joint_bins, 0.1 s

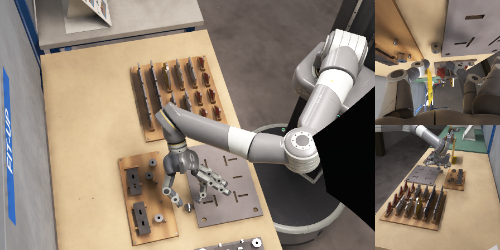R joints -20 91 -79 97 67 138 94, 654 -117 61, 33 55 -77, -77 62 12, 39, tips 0 -32 176, 30 125 157, 0 30 178, -30 125 157. Torso joints 836. Base. Camera 1134 242 1477, -41 -33 -85, -66 75 3

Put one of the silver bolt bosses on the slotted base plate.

129 128 129 127 129 128 127 65 128 128 128 128 128 128 128 128 128 128 128 128 128 128 128 128
